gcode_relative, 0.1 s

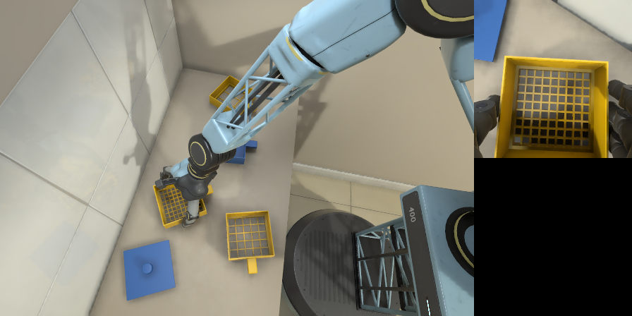R 759 -66 47, 35 20 -91, 49 -87 -1, 127, tips 0 -74 177, 30 76 178, 0 75 178, -30 75 179. Camera 602 145 811, 0 -44 -90, -99 -13 6

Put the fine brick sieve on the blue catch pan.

G91 G1 X-0.9 Y-1.8 Z6.9 A0.0 B0.0 C0.0 S111.6
M100 (thumb) 0.0 1.1 0.0
M100 (index) 0.0 -2.4 0.1
M100 (middle) 0.0 -2.4 0.1
M100 (ring) 0.0 -2.4 0.1
